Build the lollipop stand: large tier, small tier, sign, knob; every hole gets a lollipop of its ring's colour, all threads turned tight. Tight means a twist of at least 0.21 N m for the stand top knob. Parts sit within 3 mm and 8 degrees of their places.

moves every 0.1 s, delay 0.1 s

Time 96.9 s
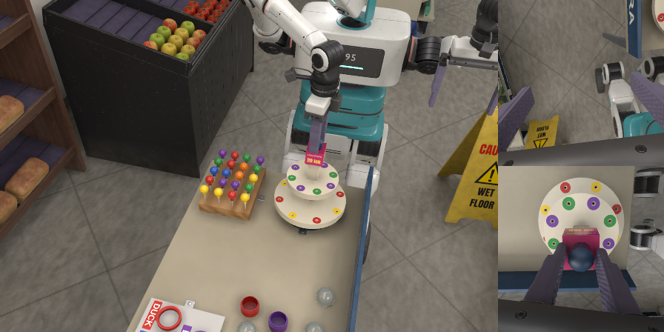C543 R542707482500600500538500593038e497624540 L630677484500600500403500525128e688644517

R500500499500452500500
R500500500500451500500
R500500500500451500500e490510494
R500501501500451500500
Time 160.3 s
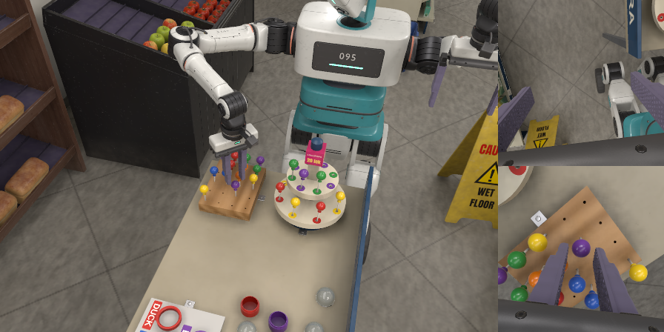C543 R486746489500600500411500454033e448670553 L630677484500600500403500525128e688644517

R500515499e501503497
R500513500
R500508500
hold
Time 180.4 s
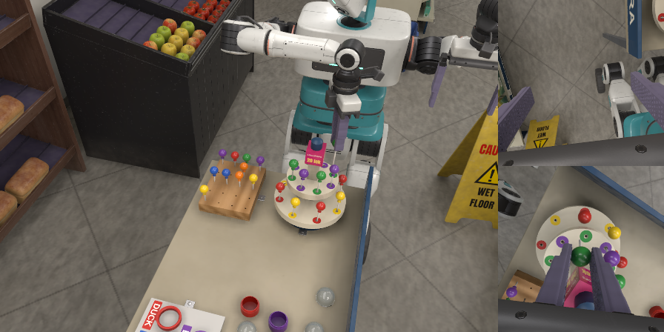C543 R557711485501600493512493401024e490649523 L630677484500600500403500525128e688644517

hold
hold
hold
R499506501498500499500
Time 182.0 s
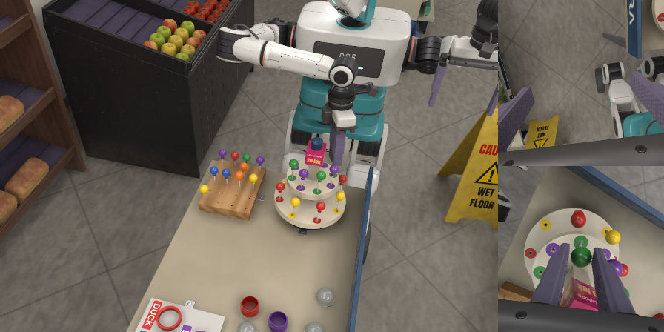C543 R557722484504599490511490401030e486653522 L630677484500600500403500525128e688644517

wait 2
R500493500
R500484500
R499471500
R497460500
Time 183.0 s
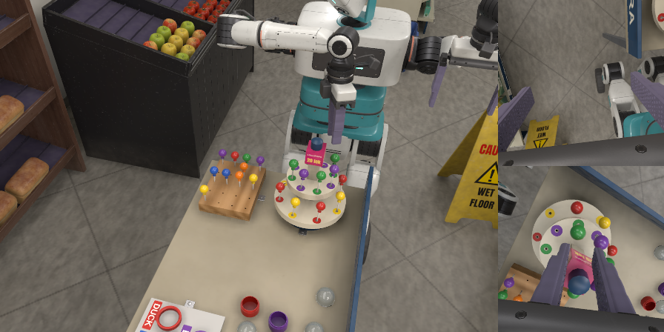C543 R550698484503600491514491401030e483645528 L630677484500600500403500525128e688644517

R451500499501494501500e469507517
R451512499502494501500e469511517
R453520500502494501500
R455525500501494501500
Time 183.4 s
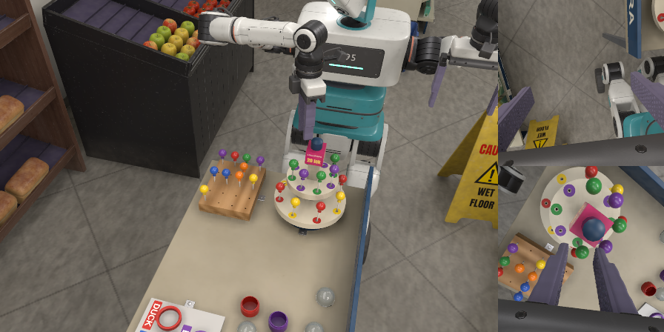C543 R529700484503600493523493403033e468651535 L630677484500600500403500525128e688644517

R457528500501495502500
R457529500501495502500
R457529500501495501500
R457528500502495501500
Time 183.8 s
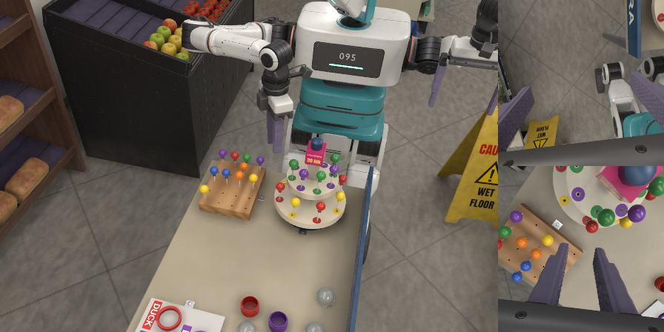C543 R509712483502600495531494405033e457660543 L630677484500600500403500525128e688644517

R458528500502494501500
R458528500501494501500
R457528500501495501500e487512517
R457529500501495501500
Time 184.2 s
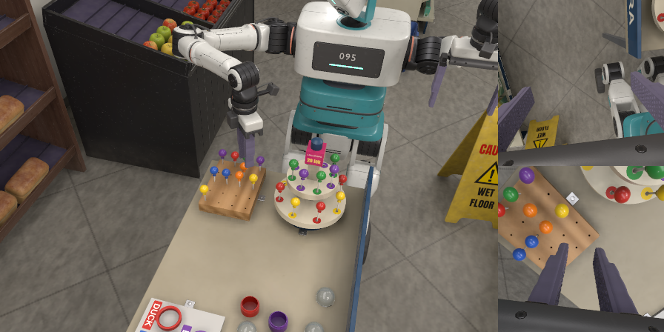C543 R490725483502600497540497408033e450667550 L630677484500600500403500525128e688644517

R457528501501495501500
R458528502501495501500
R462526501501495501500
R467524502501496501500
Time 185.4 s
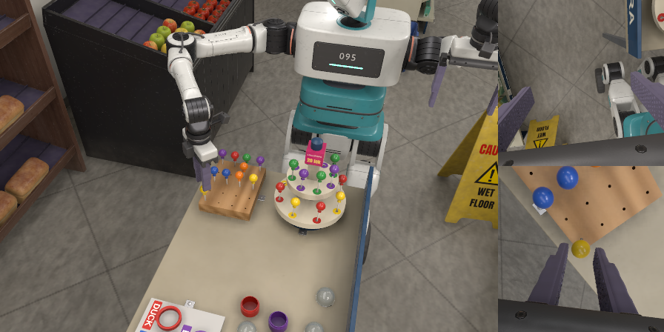C543 R464748484500600500550500413033e446677557 L630677484500600500403500525128e688644517

R500513500
R500508500
hold
hold
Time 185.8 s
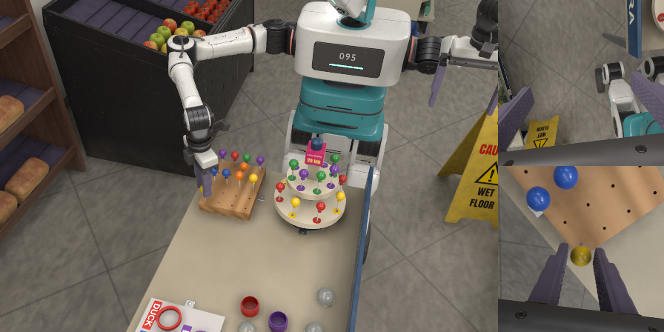C543 R463753484500600500550500413033e446678556 L630677484500600500403500525128e688644517

R500500500500500500487
hold
hold
hold
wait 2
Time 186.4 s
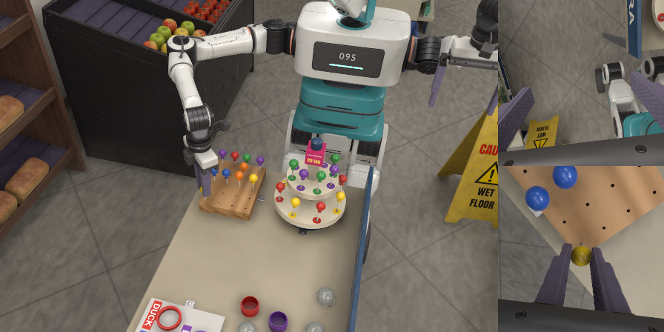C543 R464753484500600500550500413025e446678556 L630677484500600500403500525128e688644517

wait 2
R500493500
R500484500
R500471500e500487503
R502460501
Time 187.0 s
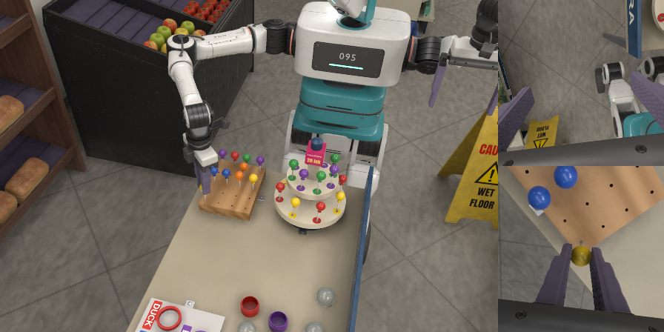C543 R463748484500600500550500413024e446675557 L630677484500600500403500525128e688644517

R510458504500499500500
R521462507500497500500
R533474511500496499500
R544485515500495499500
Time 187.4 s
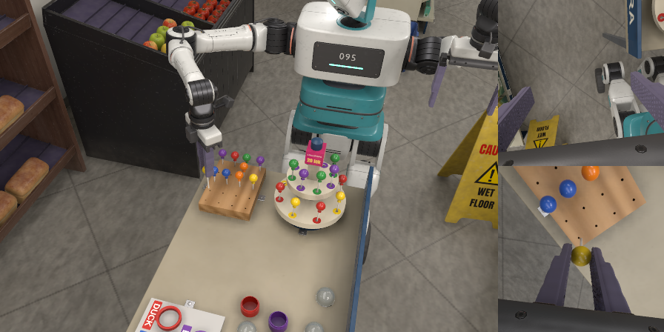C543 R470730486500600499552499415024e446670558 L630677484500600500403500525128e688644517

R548492517500494499500
R549495516500494498500e503494495
R549497515499495498500e505492492
R550500515499494498500
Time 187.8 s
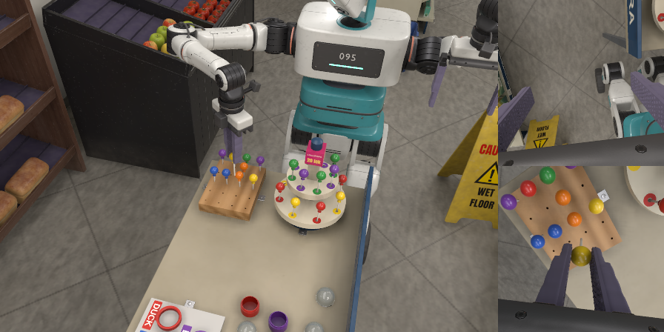C543 R491727494501600498559498420024e448667555 L630677484500600500403500525128e688644517

R550502515500494498500
R550503514500494499500
R550504513499494499500
R550505513499494498500e518493476
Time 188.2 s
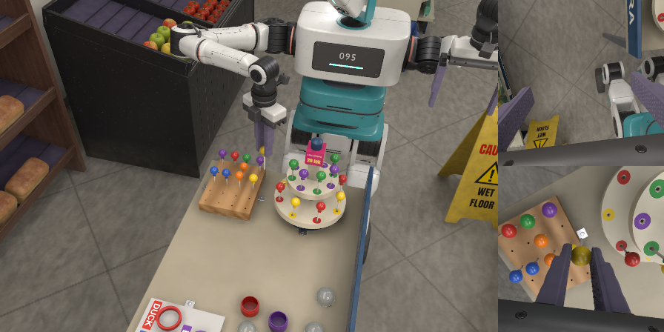C543 R514727500502600497567496425024e453665546 L630677484500600500403500525128e688644517

R550505511500494498500
R550504509500495499500
R551505506499495499500
R551505503499494498500
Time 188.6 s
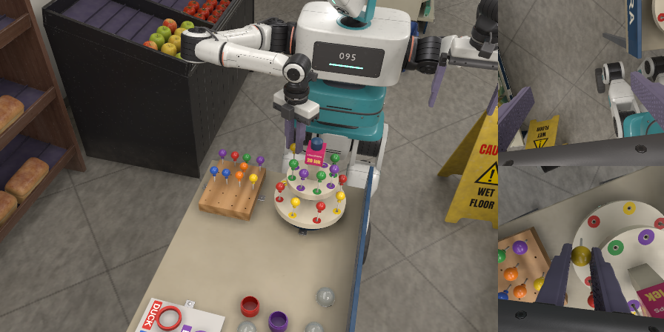C543 R533729505503600497572495431024e462663536 L630677484500600500403500525128e688644517

R546504495499494498500e533497474
R538504487499495499500e531498478
R522505486499497499500e518502487
R508506490499498499500
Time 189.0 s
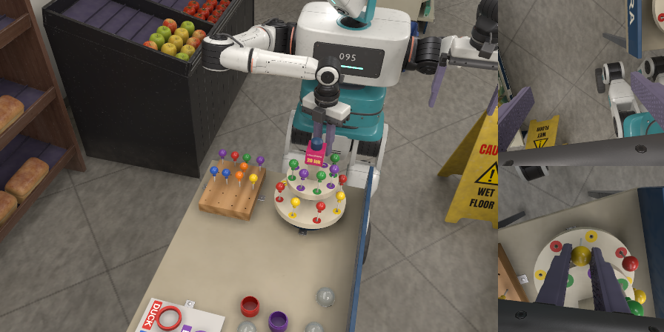C543 R555732502505600496578494438024e479662523 L630677484500600500403500525128e688644517

R501505495
hold
hold
hold
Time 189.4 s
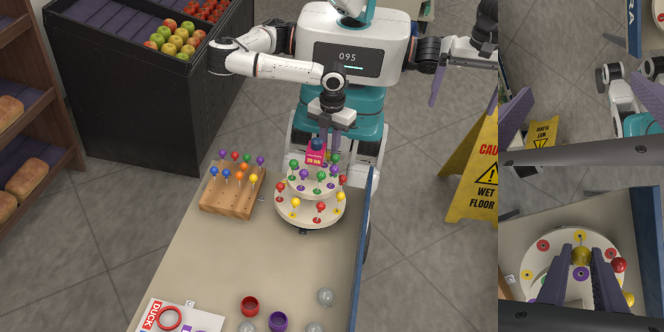C543 R556733500506600495578492438024e479663523 L630677484500600500403500525128e688644517

hold
R499505500499500501500
R499511500
R500515500
R500515500
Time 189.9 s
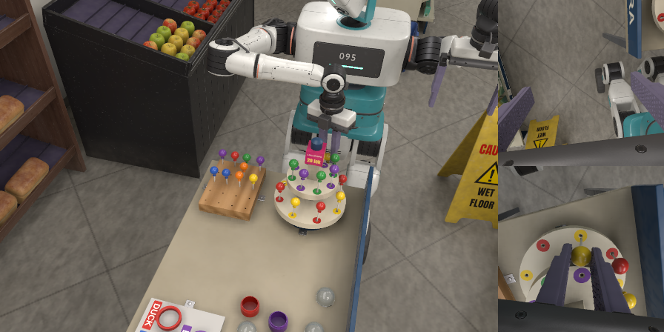C543 R555736500505600495579493439024e479664522 L630677484500600500403500525128e688644517

R500513500
R501511500
R500508500
R500505500500500500510
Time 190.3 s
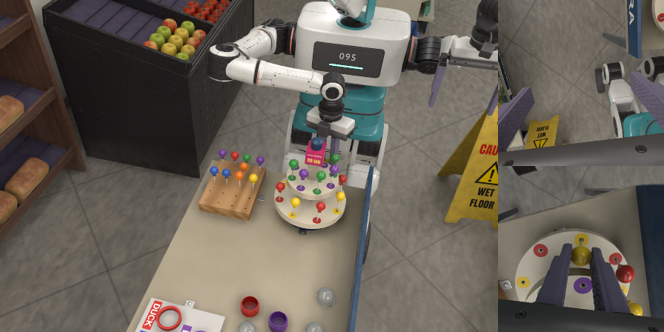C543 R556742500505600495579493438024e479667521 L630677484500600500403500525128e688644517

R500502500500500500508
hold
hold
hold
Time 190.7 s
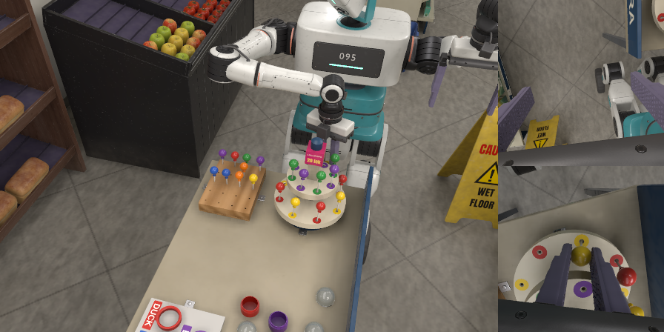C543 R555743500505600494579493439035e479668521 L630677484500600500403500525128e688644517

hold
hold
hold
R500492500
R500483500
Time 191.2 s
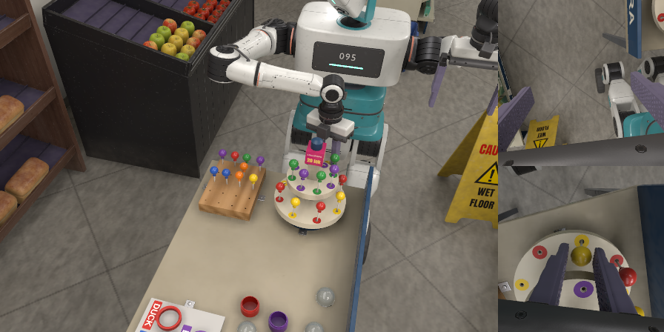C543 R555743500505600495579493439032e479667521 L630677484500600500403500525128e688644517

R499470500
R496460501500501500500
R485467505501503501500
R472483509501506501500
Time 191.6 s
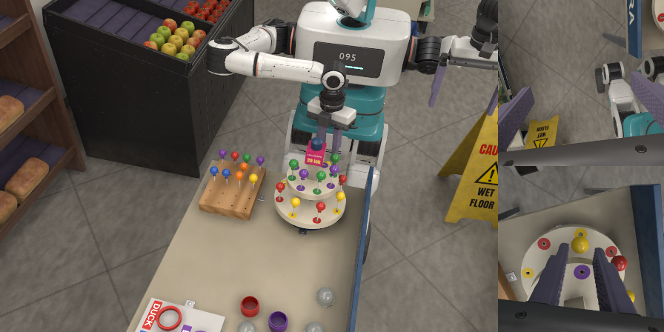C543 R554728501505600494578492438032e477660525 L630677484500600500403500525128e688644517

R460500513502508501500e468499524
R453512515502509501500e462505530
R451517516502509501500
R451519516502510501500
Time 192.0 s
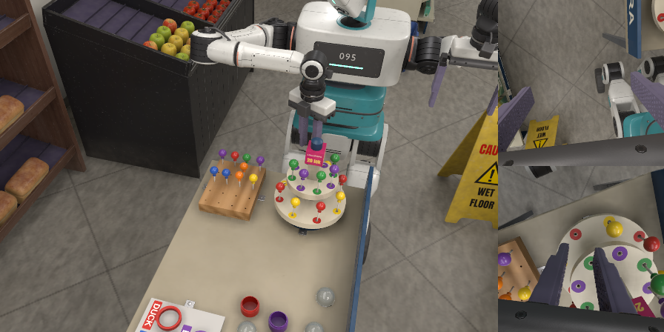C543 R536730506503600496569495428032e461663537 L630677484500600500403500525128e688644517

R452521516502510502500
R453522516503509502500
R456521514502508502500
R463519512502507502500
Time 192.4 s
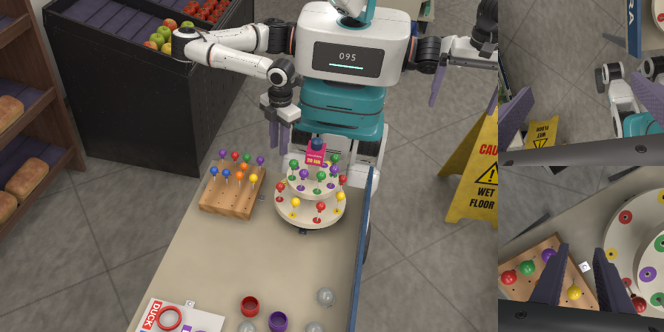C543 R514739513502600499558498419032e447671555 L630677484500600500403500525128e688644517

R477516508501505501500
R490514503e496504509
R497508500e500499501
hold
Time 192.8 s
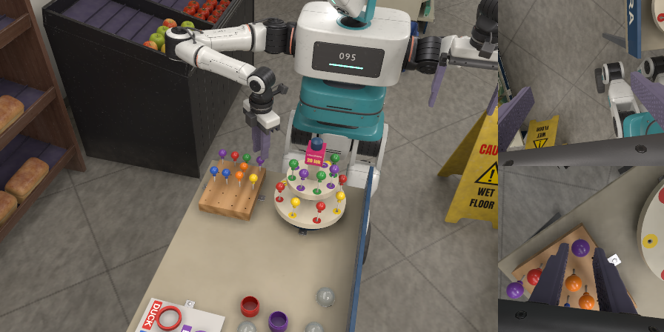C543 R505746516501600500553500415032e445673560 L630677484500600500403500525128e688644517

hold
hold
R500500500
R500504500
R501510500
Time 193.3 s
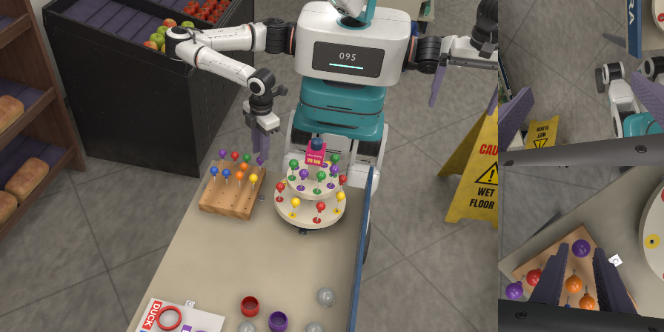C543 R505746516500600500554500416032e445673560 L630677484500600500403500525128e688644517

R501514500
R500515501
R500511501
hold
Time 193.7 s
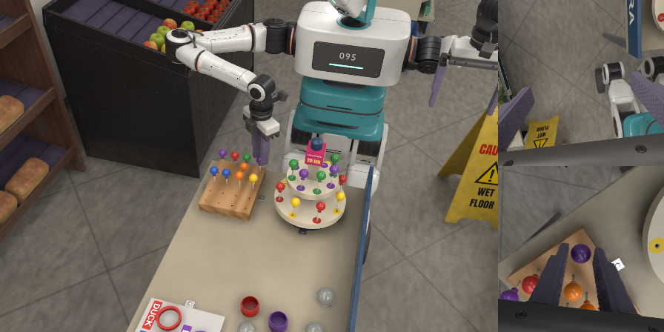C543 R506752516500600500554500416032e445676560 L630677484500600500403500525128e688644517

hold
R500500500500500500488
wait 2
R500500499
hold
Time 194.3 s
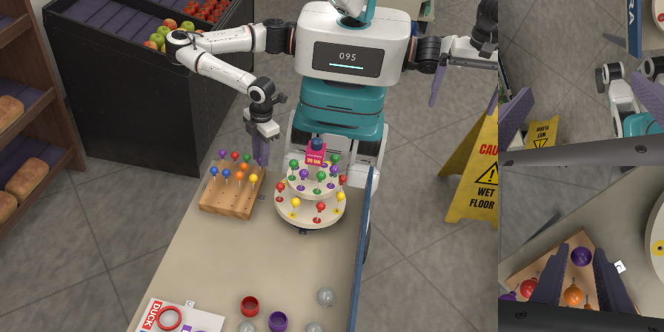C543 R506753516500600500554500416029e445676560 L630677484500600500403500525128e688644517

R500500500
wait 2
R500493500
R500483500
R500469500
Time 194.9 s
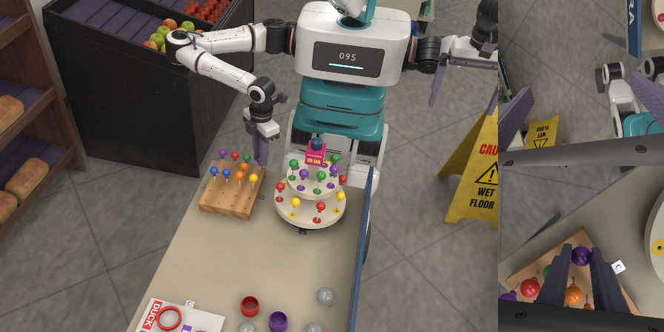C543 R506750516500600500553500416024e445675560 L630677484500600500403500525128e688644517

R502458499
R511455495500498500500
R522457490500495500500e514476478
R533464486500493499500e520475470
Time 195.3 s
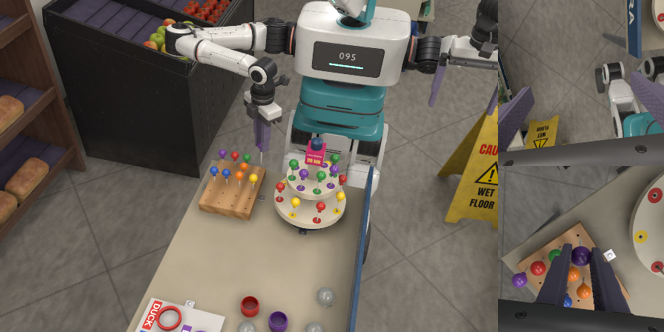C543 R509732515500600499555499417024e448666556 L630677484500600500403500525128e688644517

R540471483499492499500e524480465
R542474481498491498500e527482466
R543476480498491498500e530482468
R544479478498491498500e532485469
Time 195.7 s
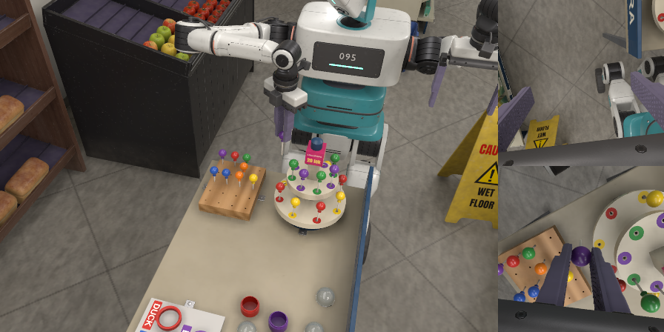C543 R527719507502600498566497425024e460657540 L630677484500600500403500525128e688644517

R544482477498491498500e534488471
R541487476498491498500e533492474
R536492478498492498500e529495479
R524498485498495499500
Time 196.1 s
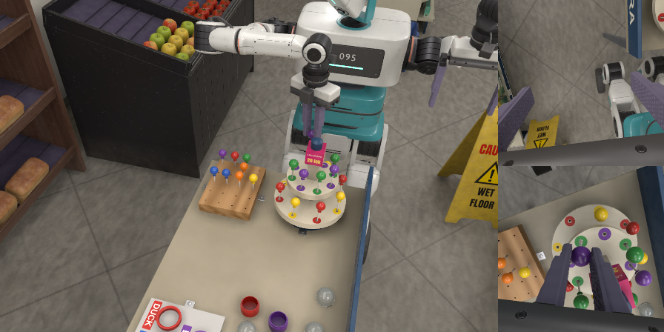C543 R546712497505600497575494435024e476653529 L630677484500600500403500525128e688644517

R512502493498497499500
R504502497499499499500
R501501499
hold
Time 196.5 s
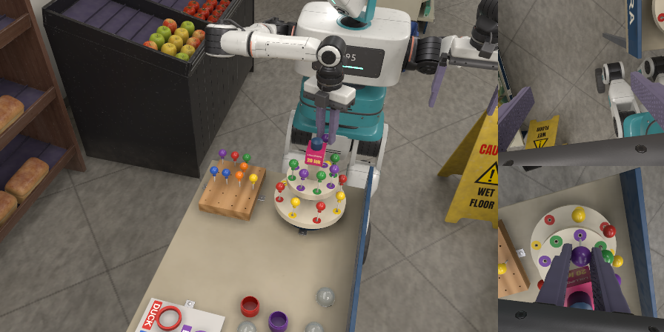C543 R551712494506600495578492438024e478653527 L630677484500600500403500525128e688644517

hold
hold
R499506501500500499500
R499512501500500498500
R500515501
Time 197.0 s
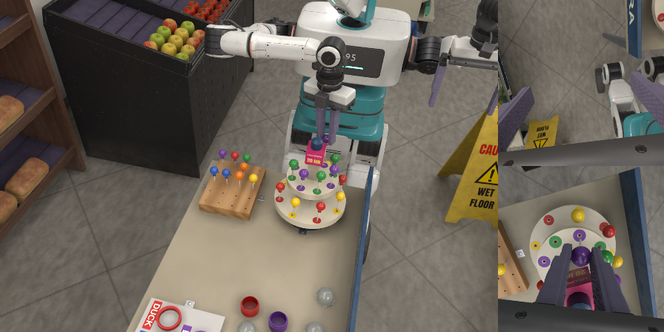C543 R551714494507600495578491438024e477655527 L630677484500600500403500525128e688644517

R500515500
R500513500
R500511500
R500508500
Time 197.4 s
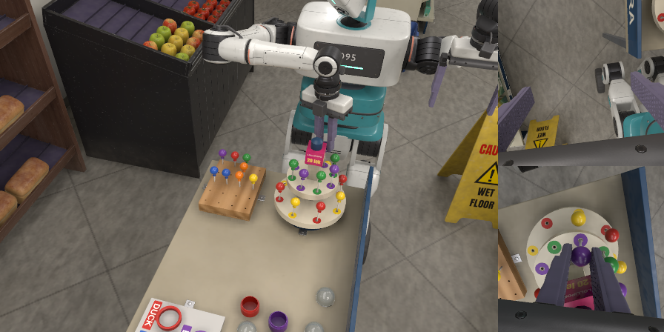C543 R551720494508600495578491437024e476658526 L630677484500600500403500525128e688644517

R500505500501500500510
R500502500501500500507
hold
hold
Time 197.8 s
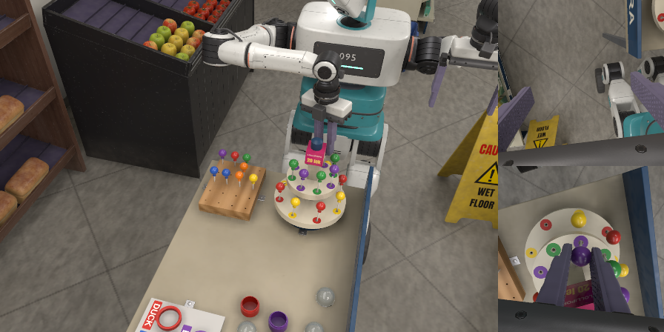C543 R551722494508600496577491437024e476658526 L630677484500600500403500525128e688644517

hold
hold
hold
hold
R500494500
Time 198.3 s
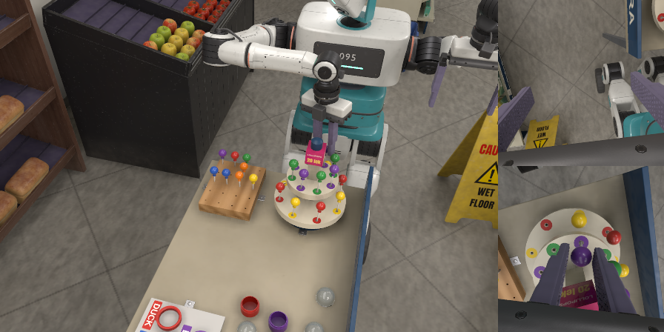C543 R551722494508600496578491437031e476658526 L630677484500600500403500525128e688644517

R500485500
R500473500
R498465501
R492469505500502500500
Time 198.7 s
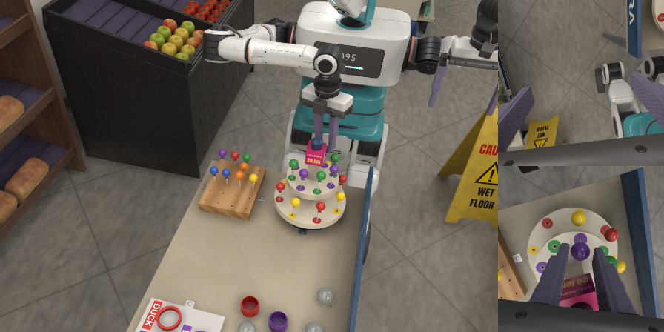C543 R551713494508600496578491437031e477654527 L630677484500600500403500525128e688644517

R484480509500504501500
R474498514501506501500e480497517
R466515518502507501500
R462523519502508501500
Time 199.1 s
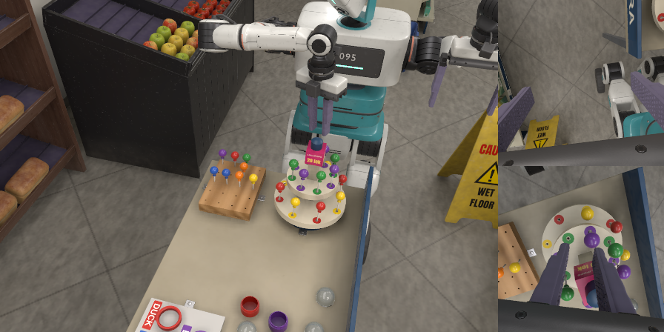C543 R542708499507600496573492432031e468653534 L630677484500600500403500525128e688644517

R461525520502509501500
R461525520502509501500
R461525520501508502500
R461525519501508502500e474515534
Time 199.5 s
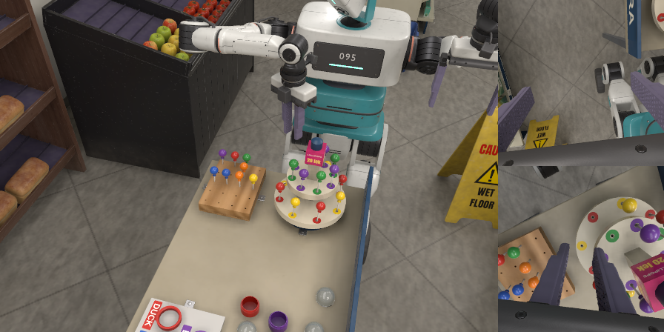C543 R524719508505600497563494423031e454661547 L630677484500600500403500525128e688644517

R460525518502508502500e476515536
R460525517502508502500e478518537
R460526517502509502500e482519537
R459525516501509502500e485517540
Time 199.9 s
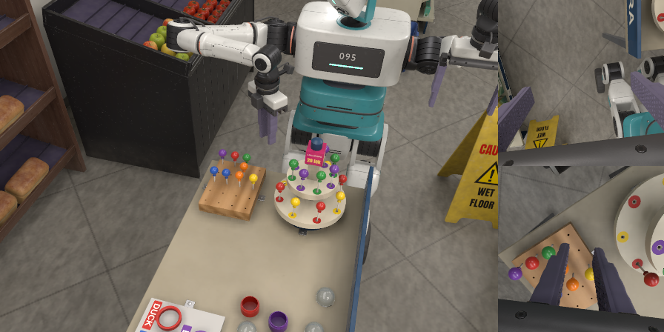C543 R506730515503600498553497415031e444669564 L630677484500600500403500525128e688644517

R459524514501508502500
R463523511501507501500
R468521507501507501500
R480517504
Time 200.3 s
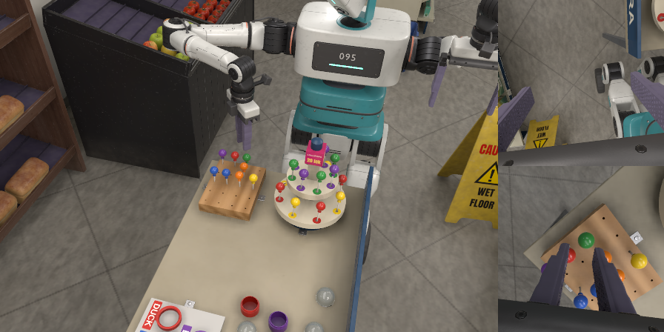C543 R489741521501600500542499409031e440676580 L630677484500600500403500525128e688645517

R492513501500501501500
R498508500
hold
hold
